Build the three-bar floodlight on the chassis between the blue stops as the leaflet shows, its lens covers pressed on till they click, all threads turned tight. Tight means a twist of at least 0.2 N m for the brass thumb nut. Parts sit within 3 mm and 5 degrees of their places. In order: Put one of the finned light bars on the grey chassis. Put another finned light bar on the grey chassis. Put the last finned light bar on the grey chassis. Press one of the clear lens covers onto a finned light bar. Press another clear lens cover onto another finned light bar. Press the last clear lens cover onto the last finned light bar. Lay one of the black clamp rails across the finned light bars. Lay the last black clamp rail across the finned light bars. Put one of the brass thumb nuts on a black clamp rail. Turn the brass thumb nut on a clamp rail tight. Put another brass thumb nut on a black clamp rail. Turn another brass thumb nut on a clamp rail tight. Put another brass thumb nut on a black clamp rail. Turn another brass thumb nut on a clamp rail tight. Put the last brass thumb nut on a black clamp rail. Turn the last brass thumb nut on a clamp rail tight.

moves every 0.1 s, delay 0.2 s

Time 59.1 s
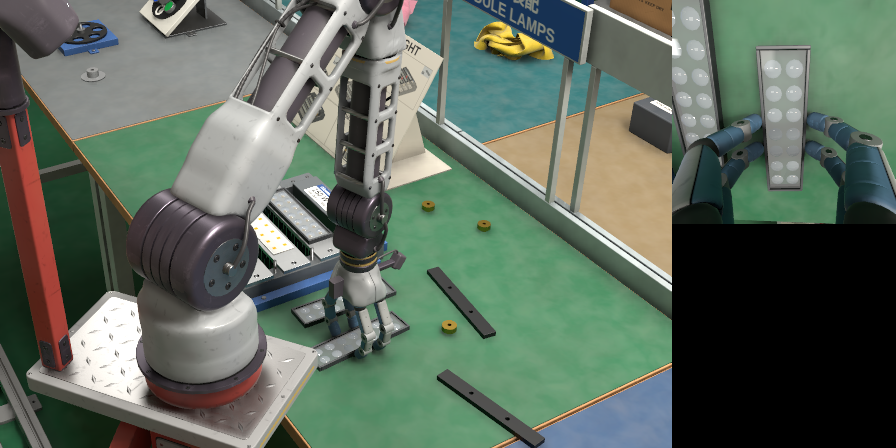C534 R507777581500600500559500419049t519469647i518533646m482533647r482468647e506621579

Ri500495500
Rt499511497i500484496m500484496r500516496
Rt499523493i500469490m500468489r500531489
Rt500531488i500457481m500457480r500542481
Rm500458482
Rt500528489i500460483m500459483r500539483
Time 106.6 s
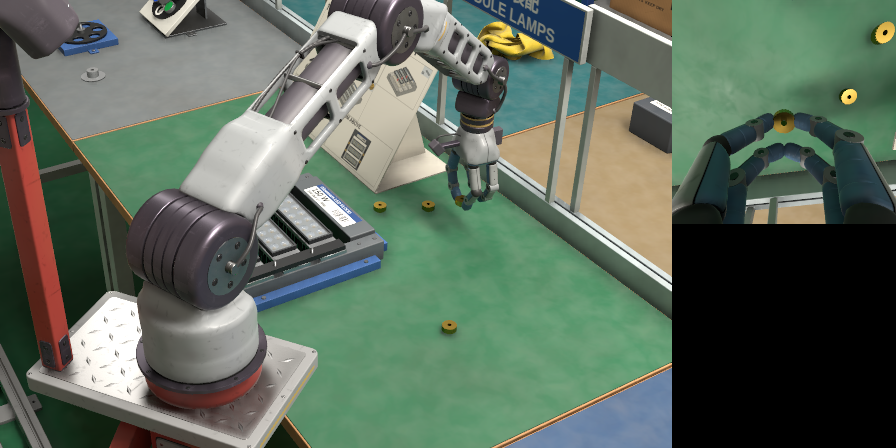C534 R556757657501600500447500585017t519484646i518517646m482506642r482494642e510642594

R462495486500459500500
R463497486499460500500
R462498486499460500500
R463499486499459501500
R463499486500459501500
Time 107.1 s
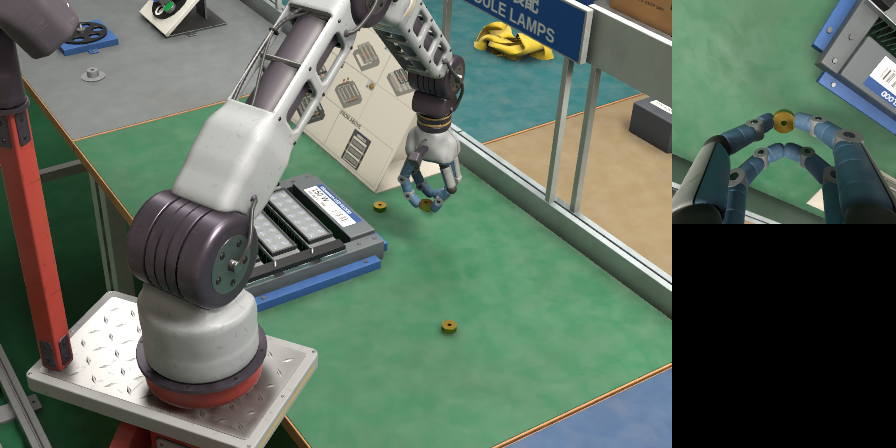C534 R537755650501600500405501531017t519484646i518517646m482506642r482494642e500629591

R463500486500459501500
R461499485500459500500
R460500485499459500500
R458500484499459500500
R456501483500460501500
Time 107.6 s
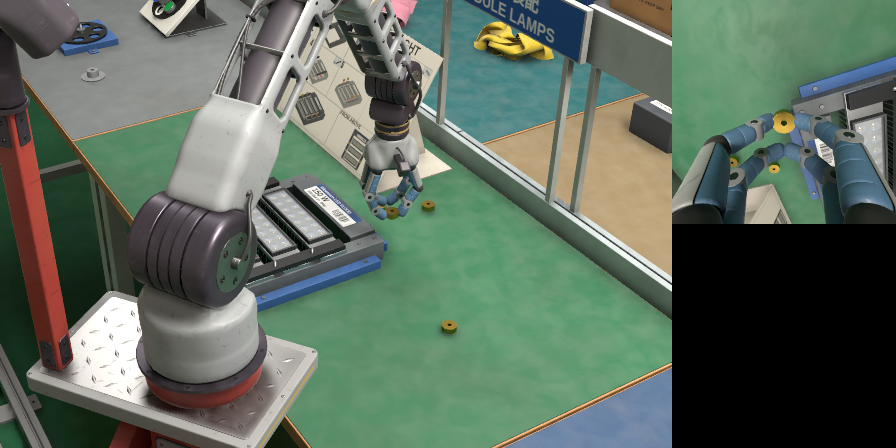C534 R518754643501600500408501461017t519484646i518517646m482506642r482494642e490620589

R452500481500461501500
R448501480500464500500
R449502481500475500500
R455502483
R463503486
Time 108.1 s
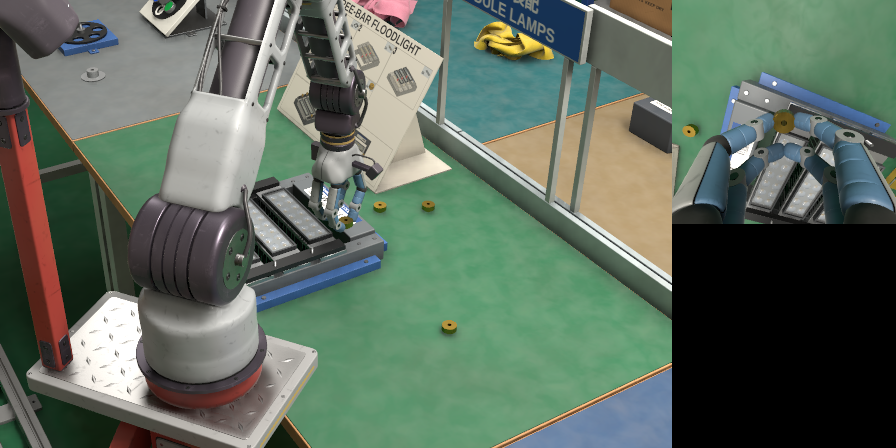C534 R493755634501600501448501415017t519484646i518517646m482506642r482494642e478613587

R471504489
R480506493
R488506495
R494504498499499500500
hold
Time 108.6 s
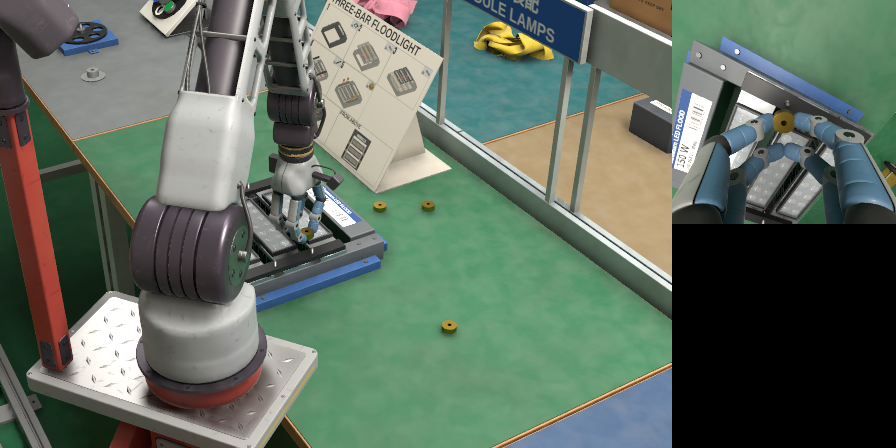C534 R480757629500600501449501414017t519484646i518517646m482506642r482494642e470611587

hold
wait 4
R501500499
R503500498
R504500498
R505501498
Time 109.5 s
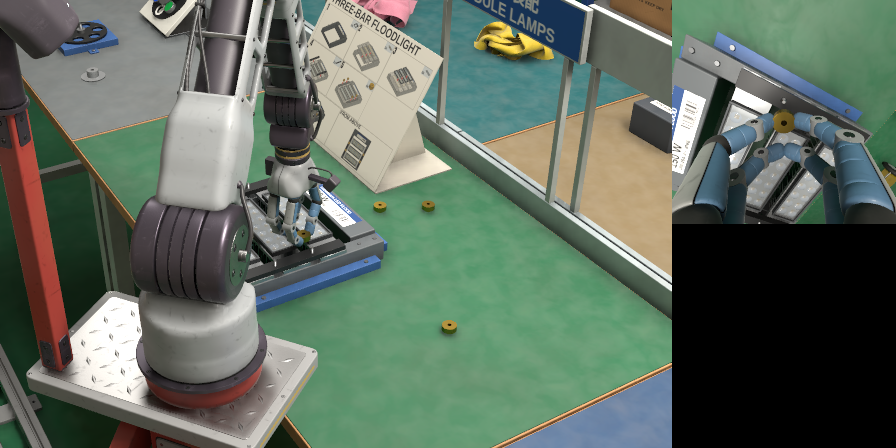C534 R480758628500600500450500413017t519484646i518517646m482506642r482494642e470611587

R505501497
R505501497
R504501497
R504503498
R503504498
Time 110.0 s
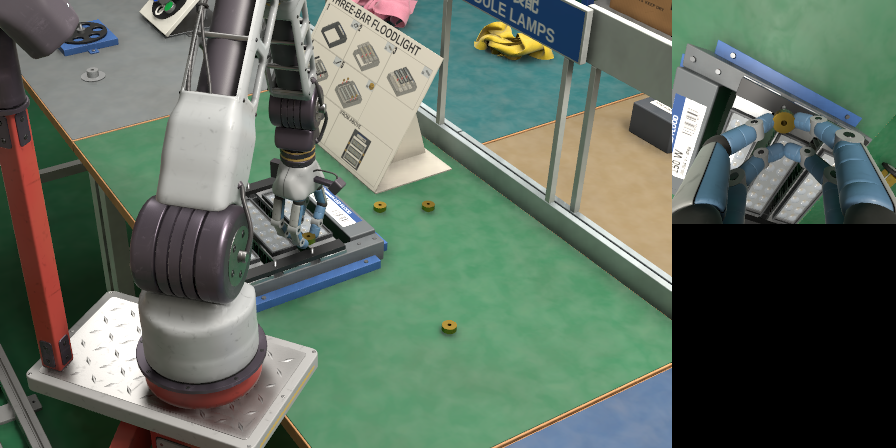C534 R482758627500600500450500414017t519484646i518517646m482506642r482494642e472611587

R502504499
R501504499
R501505500
R500506500
R500506500
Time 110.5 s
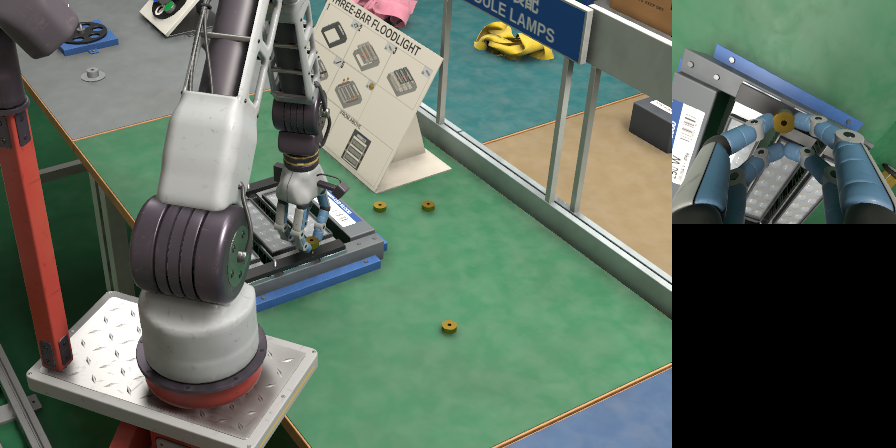C534 R483760626500600500450500413017t519484646i518517646m482506642r482494642e473613588

R500505500
R500502500
hold
hold
R501501502501516500500t500516494i500476490m500489495r500511495
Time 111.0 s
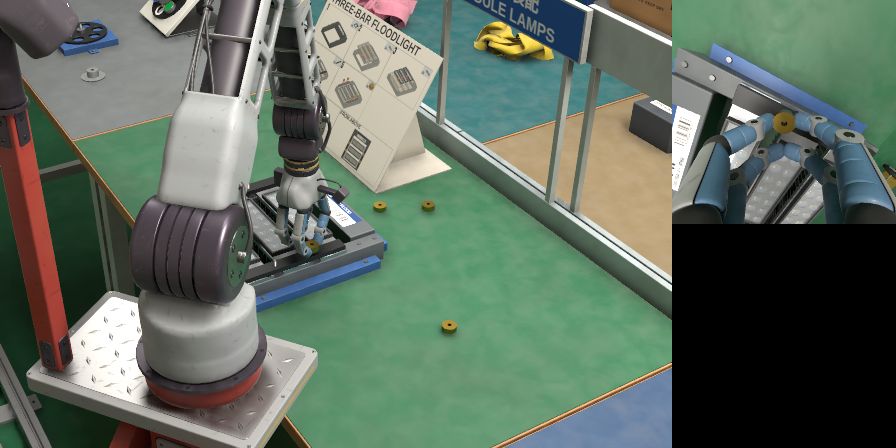C534 R483762626501600500450500414017t519484646i518517646m482506642r482494642e473614589

R503501504501533500500t500517493i500475489m500488494r500512494
R506501505500549500500
R508501505500558500500m500488494r500512494
R509502504500563500500
R509501502501563500500
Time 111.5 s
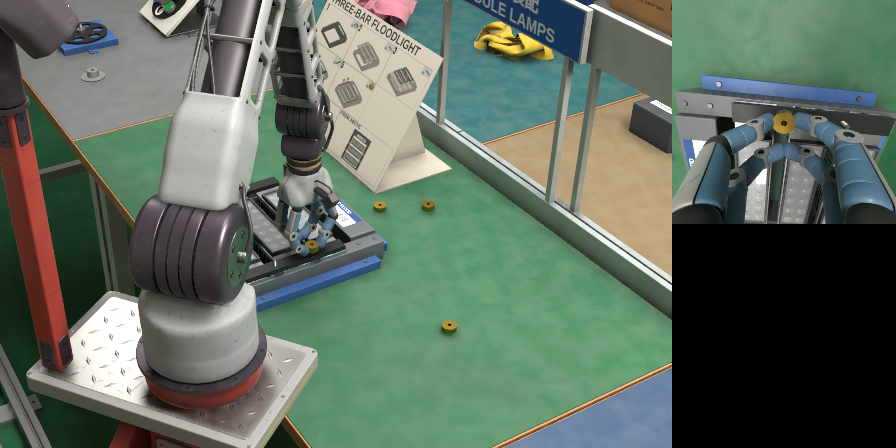C534 R485762628501600500410500456017t518484646i518517646m482505642r482494642e475614590

R509501500501563500500
R509501497501564500500
R509502495500564500500
R507501494500564500500
R506501492500564500500
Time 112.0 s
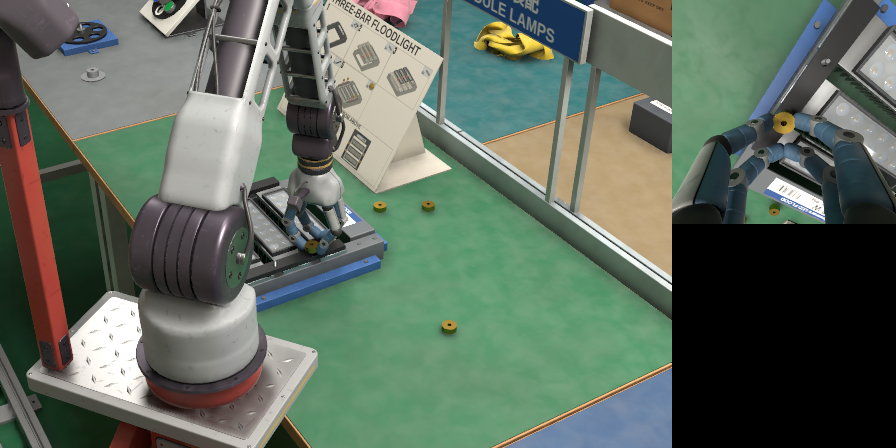C534 R490762628500600500419500559017t519484646i518517646m482505642r482494642e478615589

R504501491500564500500
R502501491500564500500
R500501491500563500500
R497501491500563499500
R495501491500564499500
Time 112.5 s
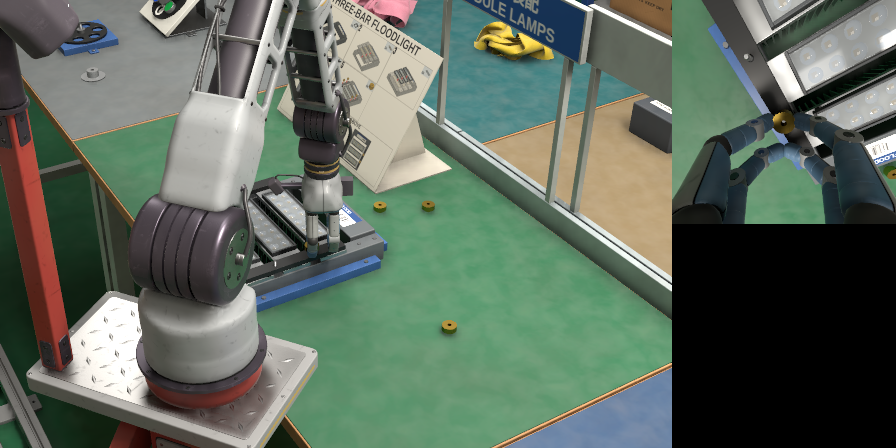C534 R492762623500600500514500599017t518484646i518517646m482505642r482494642e479614587

R494501492500564499500
R492501494500564500500
R491501496500564500500
R490501498500564500500
R490501500500563499500
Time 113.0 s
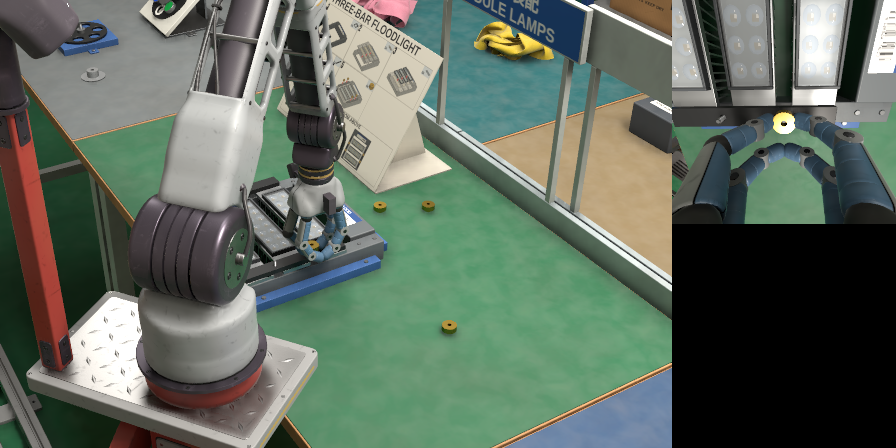C534 R489762620500600500594500533017t518484646i518517646m482505642r482494642e478612586

R490501502500563500500
R491501504500564500500
R492501506500564500500
R493501508500564500500
R495501509500562500500
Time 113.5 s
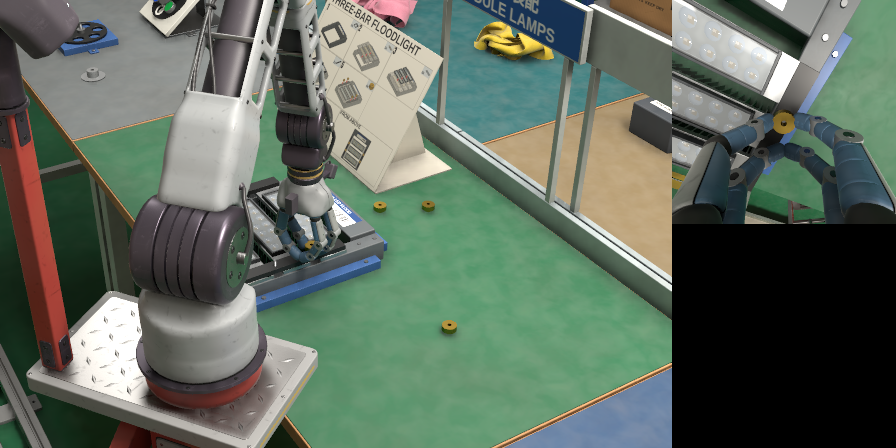C534 R484762621500600500573500432017t518484646i518517646m482505642r482494642e475612587

R497501508500555500500
R498501507500545500500t500513495i500481493m500491496r500509496
R499501505500528500500t500504499i500493498m500497499r500503499
R500501502500511500500t500499500i500501500m500501500r500499500
R500501498500488500500
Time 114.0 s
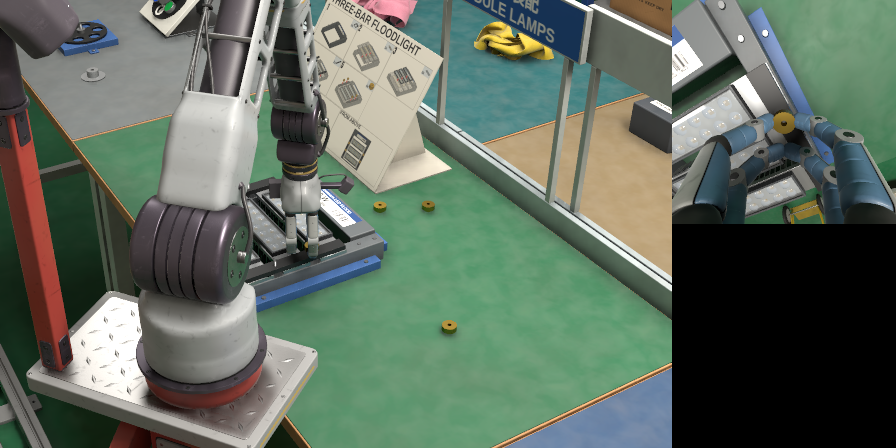C534 R483762624500600500498500400018t518484646i518517646m482506643r482494643e473613589

R500500495500469500500t500499500
R501499493500452500500t500499500i500500499m500501500r500499500
R504498492500442500500t500497500i500502500m500503500r500497500
R506498492500437500500t500494500i500505500m500510502r500490502
R507499493499436500500i500505500m500512503r500488503
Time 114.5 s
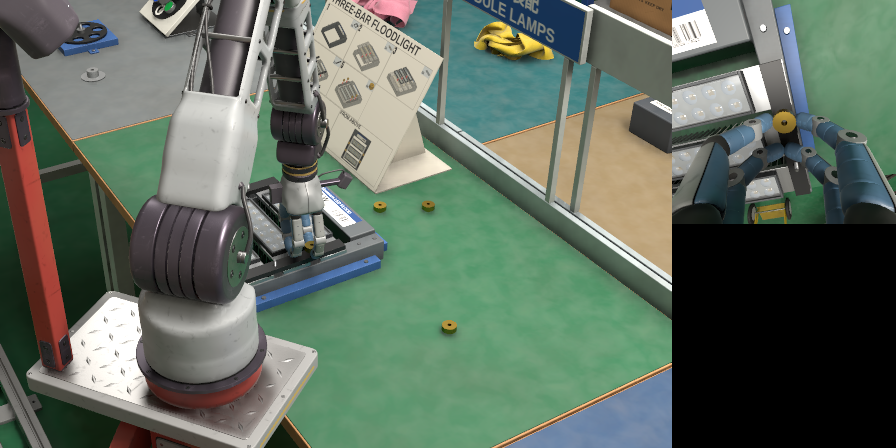C534 R483762622500600501552500414024t518481647i518521646m482508643r482492643e474612588

R508499495499436500500t500498500i500503500m500511503r500489503
R509499497500436500500i500500501m500508502r500493502
R510499499500436501500i500499500r500496501
R509500502500436500500i500499500r500497501
R509500504500436500500
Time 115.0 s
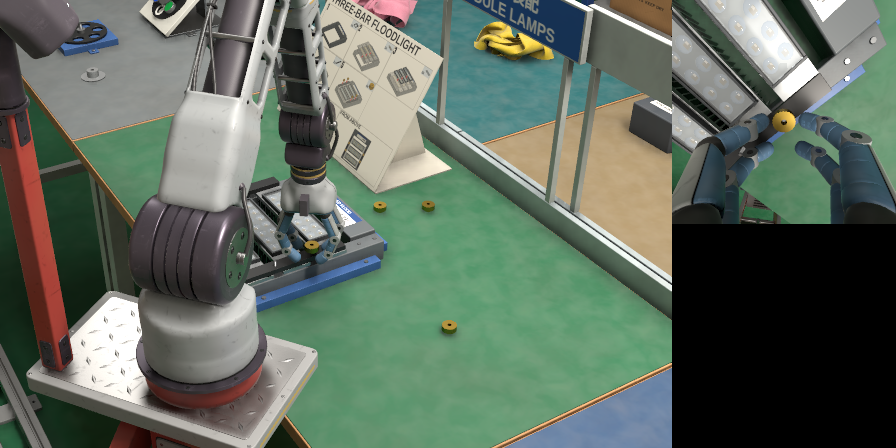C534 R488761619500600500600500508031t518476647i518524647m482522646r482479646e477612586

R508500505500436500500m500501500
R507500506500436500500
R505500508500435500500
R503500510500435500500
R501501510499436500500
